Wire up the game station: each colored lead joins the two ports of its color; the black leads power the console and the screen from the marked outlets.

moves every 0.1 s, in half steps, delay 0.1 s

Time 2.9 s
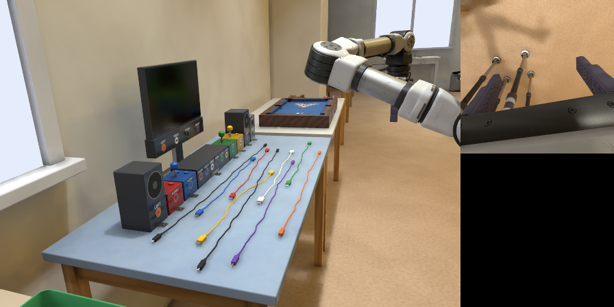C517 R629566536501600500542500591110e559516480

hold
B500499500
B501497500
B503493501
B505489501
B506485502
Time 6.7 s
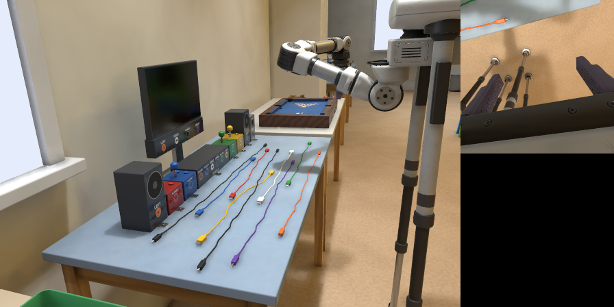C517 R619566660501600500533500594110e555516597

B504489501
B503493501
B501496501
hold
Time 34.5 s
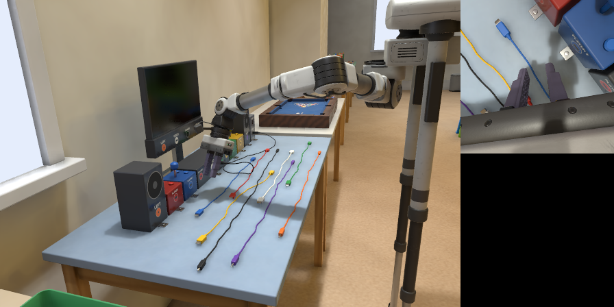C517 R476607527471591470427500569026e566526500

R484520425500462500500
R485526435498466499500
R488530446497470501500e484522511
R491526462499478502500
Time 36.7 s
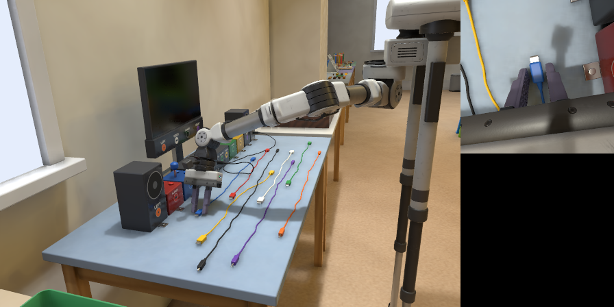C517 R470627501485591460406500535026e560542502

hold
hold
R500498500
R501486503500502500500
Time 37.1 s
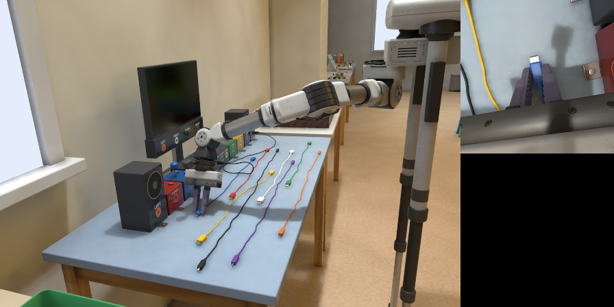C517 R470627501485591460406500535016e560542502

R500474507500506500500
R501468510500516500500
R501470510500526500500
R502468508500532500500
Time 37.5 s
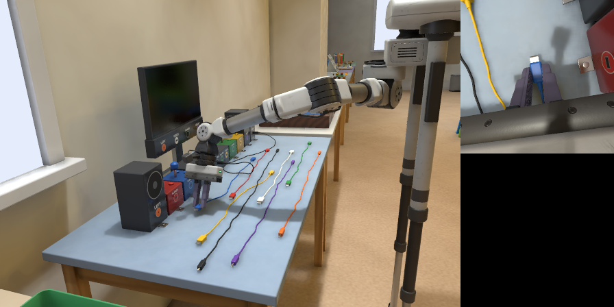C517 R470622503482591462409500542016e561539501

R503468514500536500500e524474480
R503468518500538500500e526472481
R504470524500540500500e529474480
R508474526500540500500e529478480
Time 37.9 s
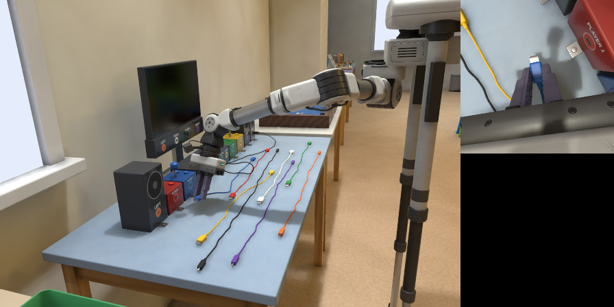C517 R470615506473590467423500564016e566534497

R508478528500540500500e525482482
R511484532501538498500
R513488533501538498500
R512492535500540500500
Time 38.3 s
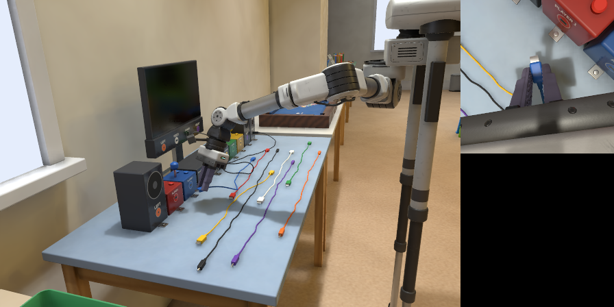C517 R472611512465591477444500583016e572530493

R512494535500540500500
R512500538500538500500e516496489
R511504537500538500500e515498490
R508506537500540500500e512502491
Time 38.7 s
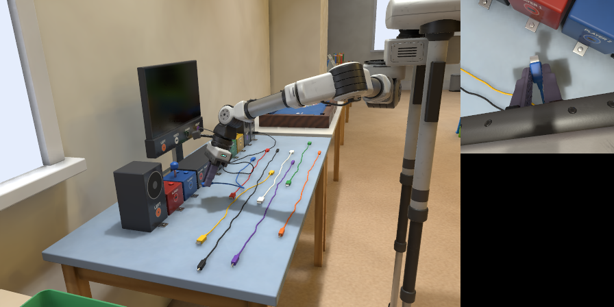C517 R475610520460591487470500595016e576530490

R506508536500540500500
R500510535500538500500
R494516534500538500500
R487522529500540500500
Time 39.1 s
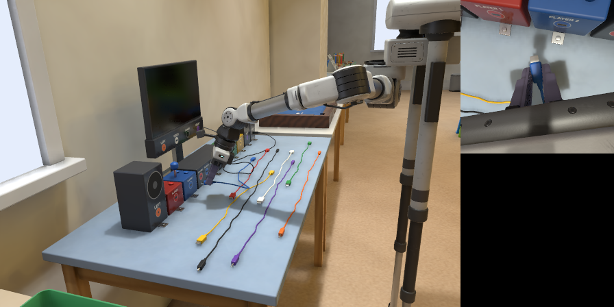C517 R475612527458591499498500600016e577532489

R484524523500538500500
R482522515500534500500
R482518510502530501500e488528504
R485514505500522500500
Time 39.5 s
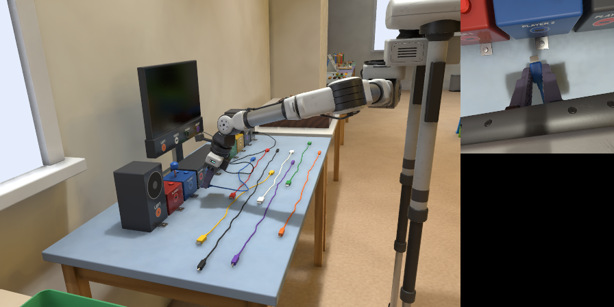C517 R472617531459591510524500597016e575539489

R491510504500514500500
R496504502500508500500
hold
hold
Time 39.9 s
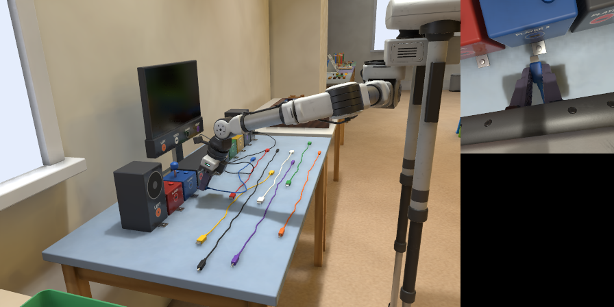C517 R470618532460591514533500594016e574542489

hold
R489498510
R480496518
R474498519
R477500514
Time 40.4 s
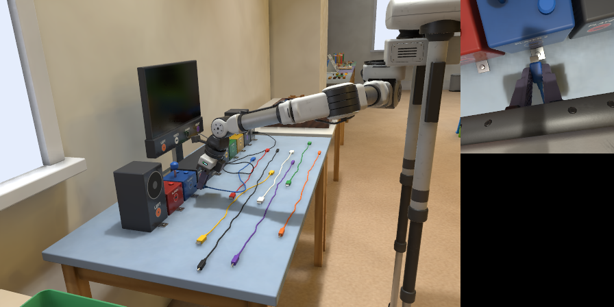C517 R468618534460591514533500594016e572543491

R480498509
R482498506501500503500
R482500506e489498510
R480500506500500504500
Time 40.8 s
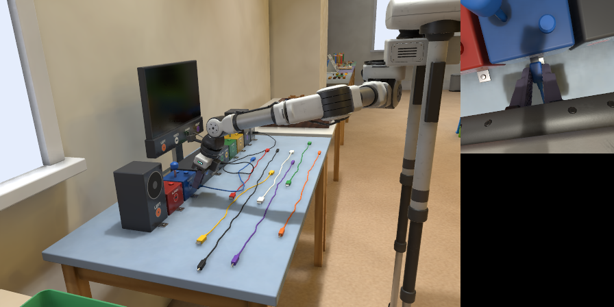C517 R464618536460590515533499594016e568544494

R474500508500500504500
R473500510501500505500
R478500505
R480500506
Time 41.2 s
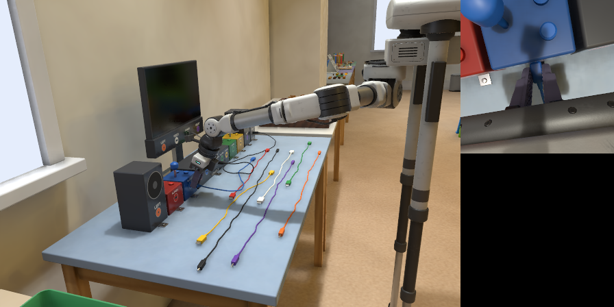C517 R463618537460591514533500594016e567544495

R486500503
R493500500500500504500
R498500499501500503500
R504500498
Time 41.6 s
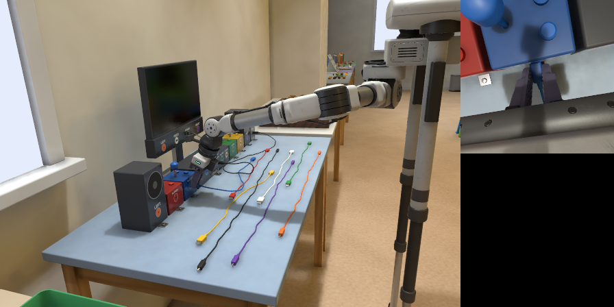C517 R463618537460591514533500594016e567544495

R504500498500500500500
hold
hold
R504500498500500500512
hold
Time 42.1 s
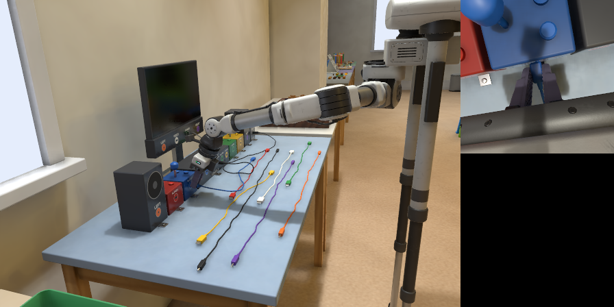C517 R463618537460590515533500594016e567544495

hold
hold
R503496499
R512484500
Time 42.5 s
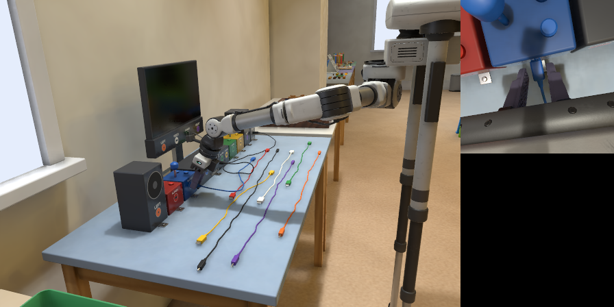C517 R463618536459590515533500594028e568544494

R523470500500502500500
R536462510500512500500e525472482
R543464529498524499497e524474484
R549470551498534499500e520486486
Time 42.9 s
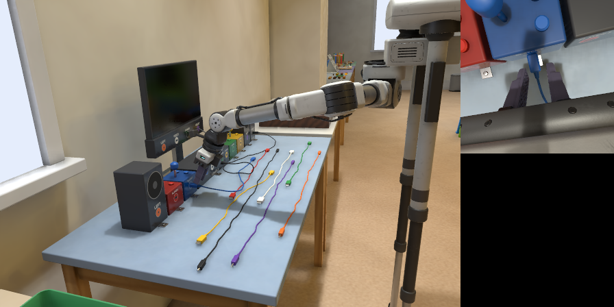C517 R467613537460590516536500593028e571540492

R552478569500540500500e512494491
R548488578501540498500e504500498
R545494584501540498500e492506505
R544498585501542498500e489508507
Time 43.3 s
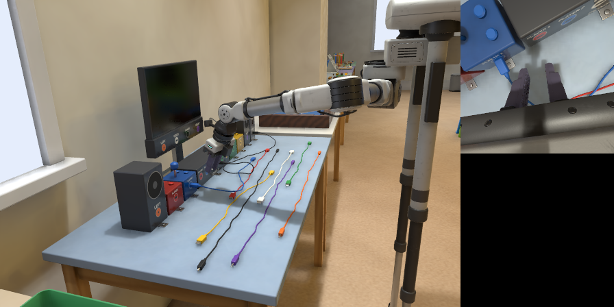C517 R478607549465590525559500581025e574538490

R543500584500542500500e484510511
R543500584500542500500e483508513
R543500584500542500500e478510517
R544498582500540500500e477508519
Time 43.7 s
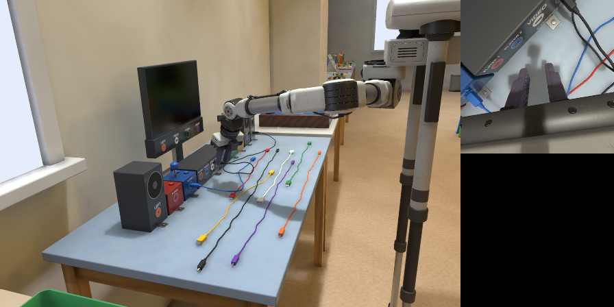C517 R486607567474590534580500560025e571540492

R544498582501540498500e471512525
R543500584501542498500e470514526
R543498584500542500500e468514530
R543498584500540500500e464512537
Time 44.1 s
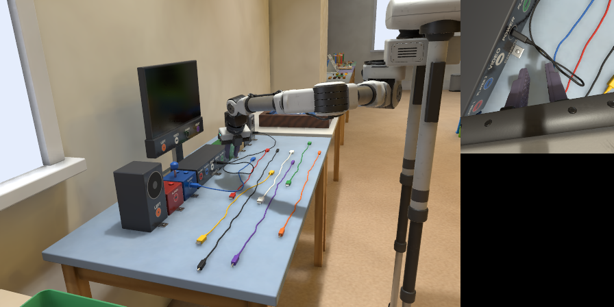C517 R495607584486590540594500533025e565542497

R544500582500540500500e466508538
R544504582500540500500e461512544
R542508581500542500500e462514547
R541512583500540500500
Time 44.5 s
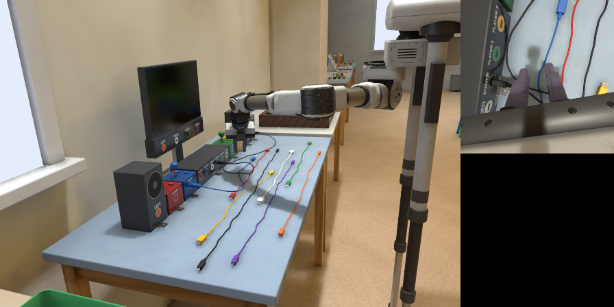C517 R504607602498591542600500505025e558544504

R541520579500540500500
R535524570500536500500
R529532557500532500500e471520548
R520530540500524500500
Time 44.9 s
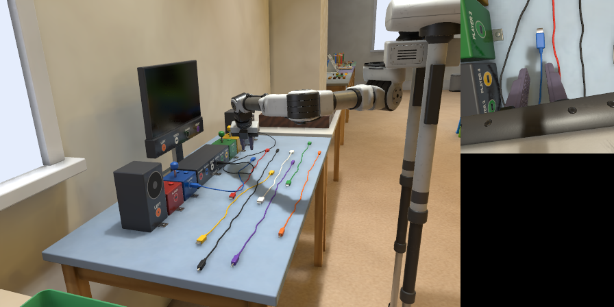C517 R512611618510591541597500476025e550549516

R513522524500516500500
R507512511
hold
hold
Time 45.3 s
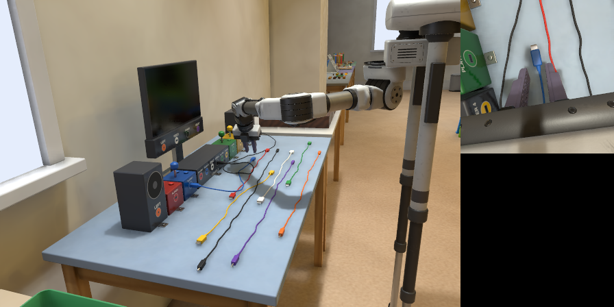C517 R516615624515591539593500464025e547551521

R502514508
R504528516
R506538520
R507538519
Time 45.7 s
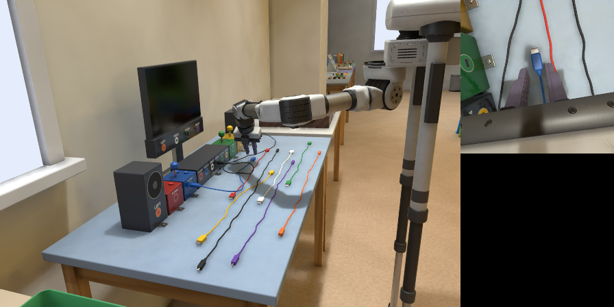C517 R516619626515591539593500464025e547553523

R505532515
R504524512e497506510
hold
R502506501
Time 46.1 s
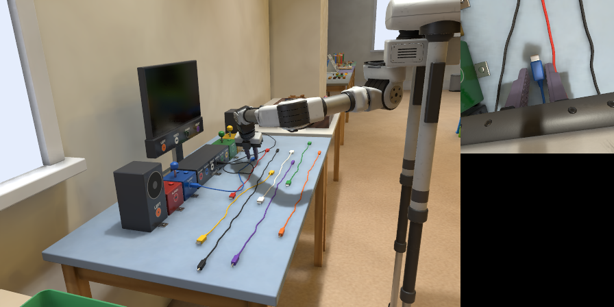C517 R517625629515591539593500464025e546556525

hold
R500500500500498500475
hold
hold
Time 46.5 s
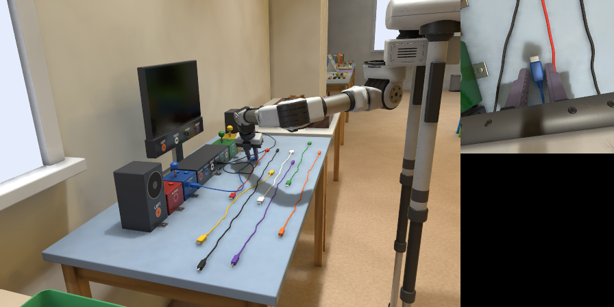C517 R517625629515591539594500465025e546556526

hold
hold
hold
hold
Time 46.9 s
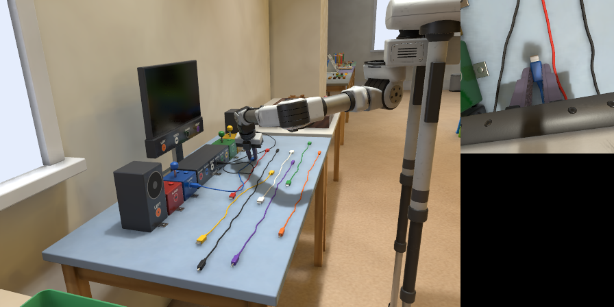C517 R517625629515591539594500465016e546556525

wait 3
R498484496500498500500
R495468492500494500500
R491456483500484500500
R488456477500474500500e512468472
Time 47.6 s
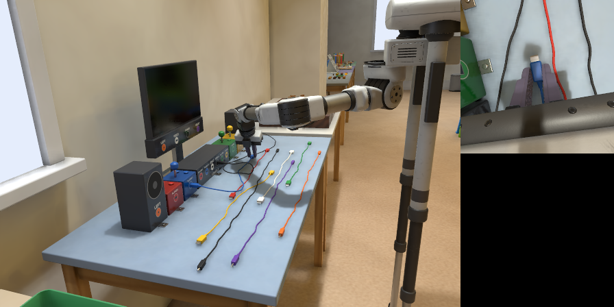C517 R517621628513591540595500468016e546555524

R482456464500468500500e519462458
R479460450500462500500e525464452
R475470441501460498500e532470447
R473478437500460500500e533470450
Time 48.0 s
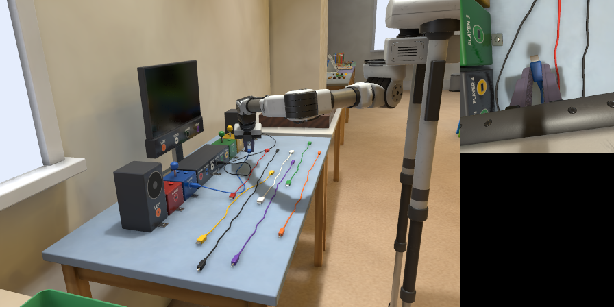C517 R513612620503591542600500492016e550548516

R474490435500460500500e534480451
R472490434500460500500e535476453
R473498432500460500500e536478456
R471500431500460500500
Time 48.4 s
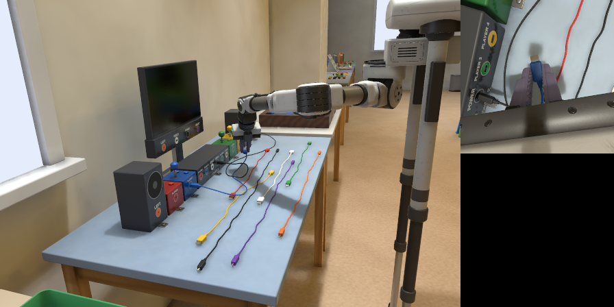C517 R507610606491591541598500521016e557543506

R473498432500460500500
R471500431500460500500
R473500432500460500500e531478472
R473500432500460500500
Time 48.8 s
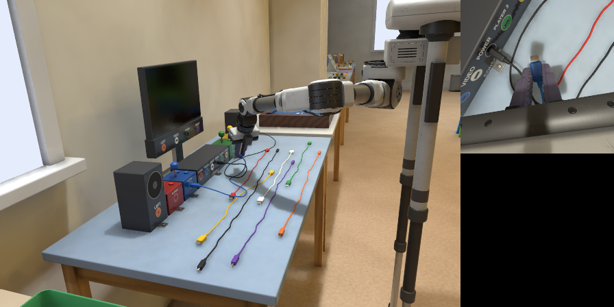C517 R502610592479590537588500548016e564540498

R471500431498460499500
R470502433498460499500
R468504434500460500500e517490487
R467506435499460502500e517486487
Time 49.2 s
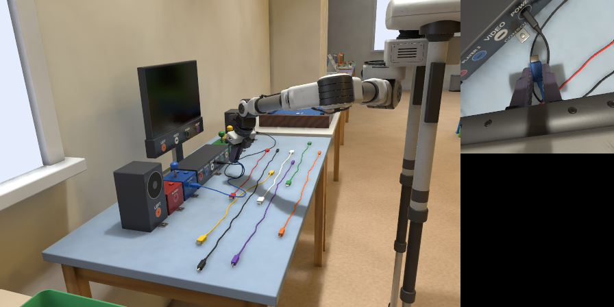C517 R496610578470591530570500571016e569536494

R462510439499460502500e508492495
R458518446500460500500e500500500
R455524463500464500500
R459526482500470500500
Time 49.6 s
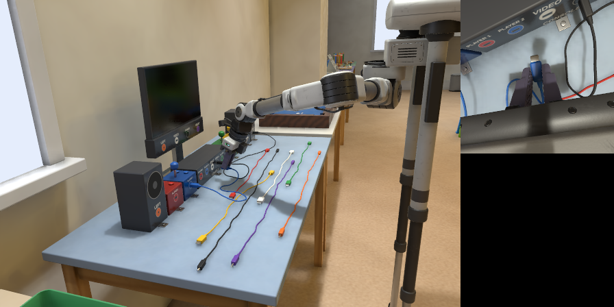C517 R488613566463591520547500588016e571535493

R469522497500478500500
R479516504500484500500
R491510504
hold
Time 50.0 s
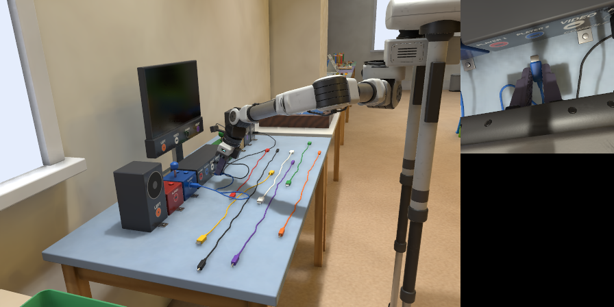C517 R482617565460591514533500594016e567538496

R500500500
hold
R498498503
R489496510
R480494518
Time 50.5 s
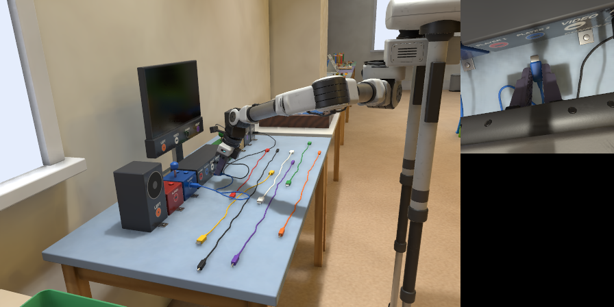C517 R482617565460591514533500594016e566538496

R477496519
R477496514e481498519
R480498509e486496515
R484498507499498502500
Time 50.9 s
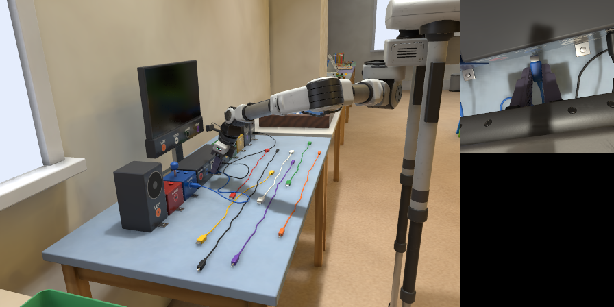C517 R477616569460591514533500594016e563539500

R482500506501498503500
R480500506502500504500
R474500508
R470500510503500507500
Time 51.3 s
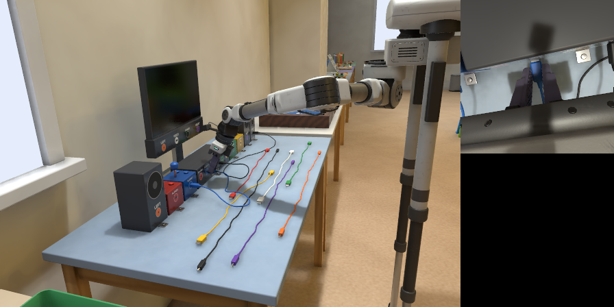C517 R475616569461591514533500595016e561539502

R476500509
R479500508
R485500505500500507500
R492500502500500504500
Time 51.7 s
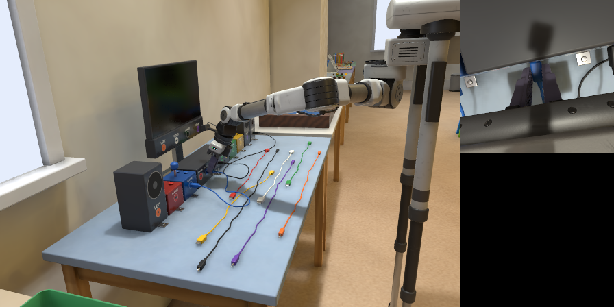C517 R474616570461591514533499595016e560540502

R497500501
R503500499502500501500
R504500500
hold
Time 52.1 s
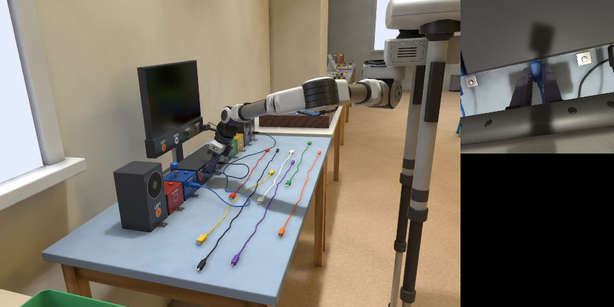C517 R474616570460591514533500595016e561539502

hold
R503500499500500500512
hold
hold
hold
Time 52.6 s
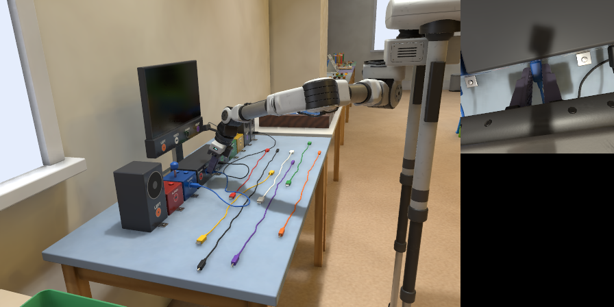C517 R474616570459590514532500595016e561539502

hold
hold
R507492497
R516478493e513478489
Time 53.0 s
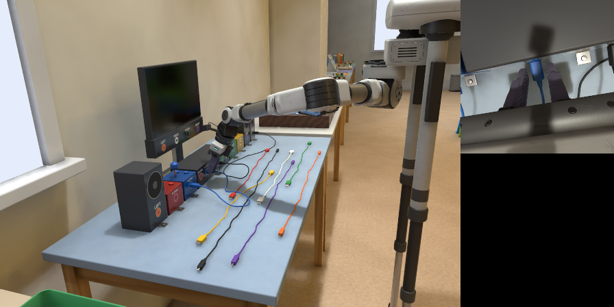C517 R475616570460590514532500595028e561539501

R523468488500494500500
R522470487500482500500
R521476485500470500500
R521480480500464500500
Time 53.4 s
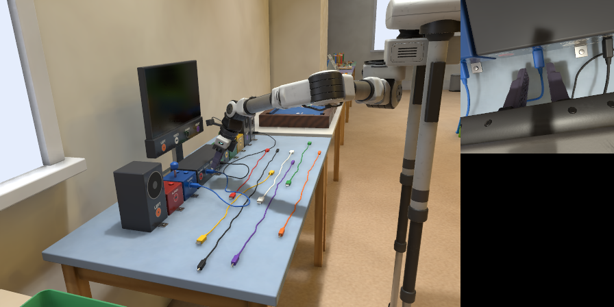C517 R479611567458590510524500597028e564535499

R522482476501460498500e506474501
R519486472501460498500e505474503
R519490469500460500500e506478501
R518494466498458499500e504484500
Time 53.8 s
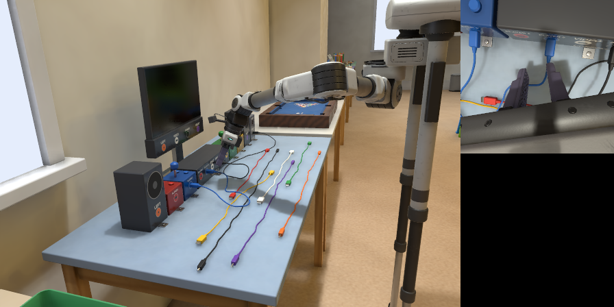C517 R483607562458591499496500600028e566529499

R518496466498458499500e502490501
R517498468500460500500e501492503
R515500467500460500500e504488500
R516500465500460500500
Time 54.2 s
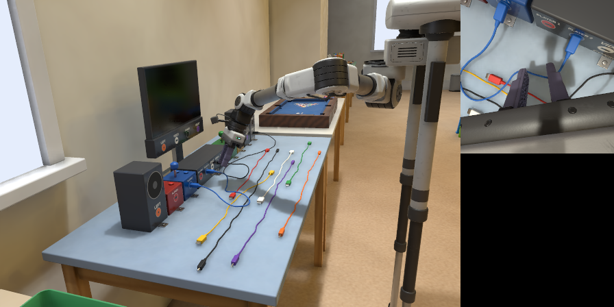C517 R487606555460590486467500595028e567527499

R515504467500460500500
R515506467500458500500
R515508467500458500500
R517510468500460500500e495502504
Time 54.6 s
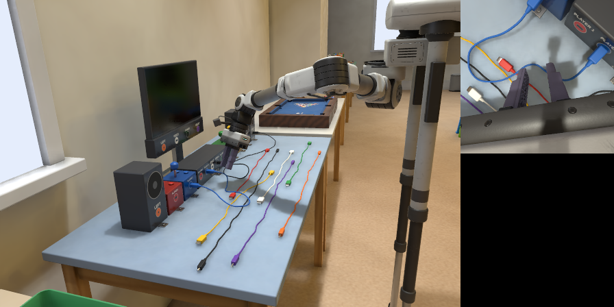C517 R490607548465590475441500581028e567526499

R517514468501460498500e495500504
R514516469501460498500
R513518471500460500500
R513520471500460500500
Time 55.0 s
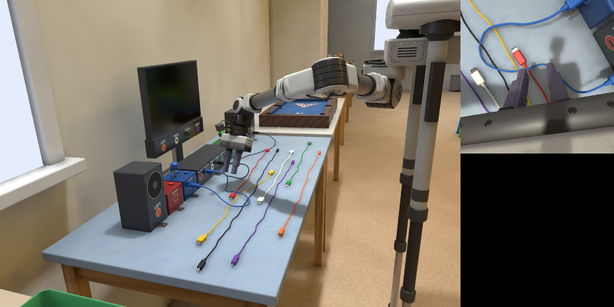C517 R493610542475591467420500560028e566527499

R512518472500460500500
R511518478500464500500e491510506
R509516485500472500500e491508506
R506512487498482499500e495504504
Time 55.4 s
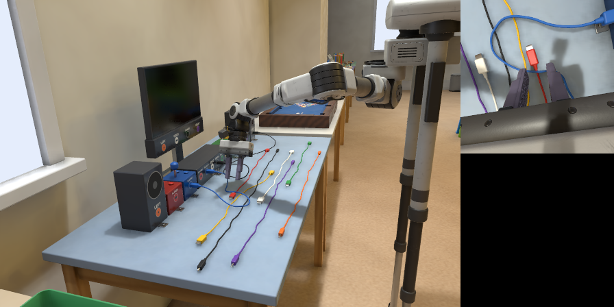C517 R496614537484591461407500537028e565530499

R504508493500490500500
R501504498500496500500
R500500500
hold
hold
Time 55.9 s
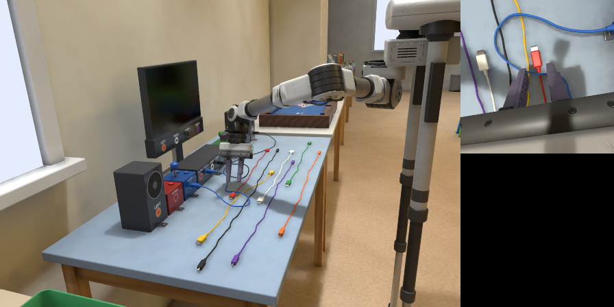C517 R496615535487591460405500531028e564531500

R498514492
R496530484
R495540478
R495540481
R496534484
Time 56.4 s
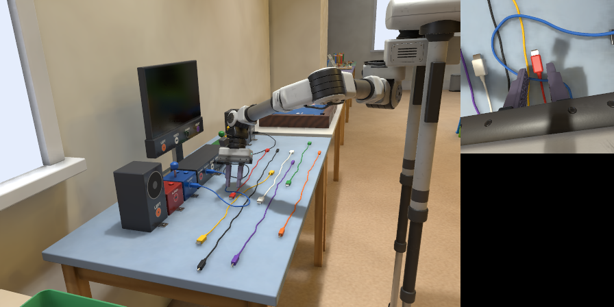C517 R496620533487591460405500531028e564534499

R496524488
R497514493
hold
R500500500500500500497
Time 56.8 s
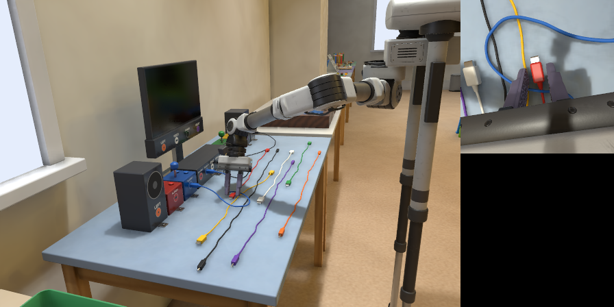C517 R495626530487591460405500531028e564537498

R500500500500500500472
hold
hold
hold
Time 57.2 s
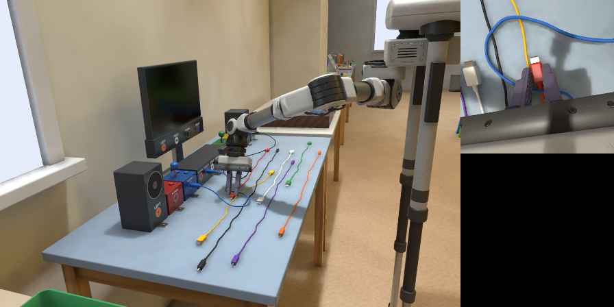C517 R495626530487591460405500531016e564537498

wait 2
R497488498500502500500e502486501
R493474496500506500500e505478499
R491464495500516500500e514472492
R492466493500526500500
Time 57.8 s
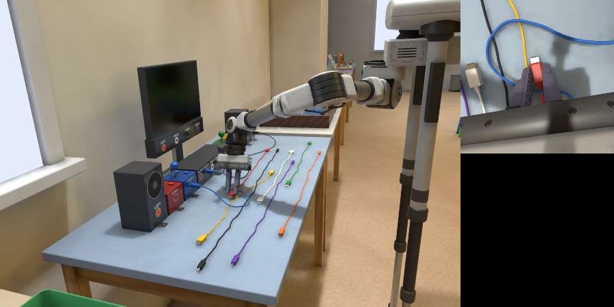C517 R494623530486591460405500532016e565535498

R487466487500534500500
R482466484500538500500
R477468479500540500500
R475472476500540500500e526480483
